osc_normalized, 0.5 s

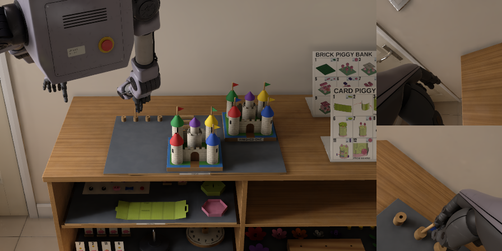R 509 -405 69, 0 0 -100, 87 -50 0, 0, tips 15 42 124, 21 53 125, 5 53 124, -11 40 62, -27 38 57. L 615 -95 184, 0 0 -100, -100 0 0, 96, tips 15 12 123, 26 -105 124, 5 -106 125, -16 -106 122, -40 -102 103. Base. Camera -1415 455 1251, 74 -43 -52, -51 -86 -1

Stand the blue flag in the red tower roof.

[-0.350, 0.024, 0.448, -0.016, -0.006, -0.227, 1.00, 0.000, 0.000, 0.000, 0.000, -0.010, -0.003, 0.000, -0.006, 0.005, 0.000, 0.003, -0.019, 0.000, 0.003, -0.013, 0.000, 0.000, 0.000, 0.000, 0.000, 0.000, -1.00, 0.000, 0.000, 0.000, 0.000, 0.000, 0.000, 0.000, 0.000, 0.000, 0.000, 0.000, 0.000, 0.000, 0.000, 0.000, 0.000, 0.000, 0.000]
